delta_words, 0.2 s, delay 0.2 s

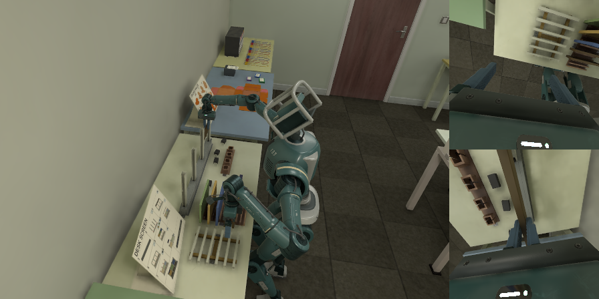R -65 1132 1825, 0 100 0, -99 0 16, 11. L 71 990 868, 0 100 0, 16 0 99, 110. Base. Camera 1342, 3 58 81, 100 -5 0

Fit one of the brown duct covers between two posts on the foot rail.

R down 80 near 1 tipaway 0 close 11 L right 0 B500500500
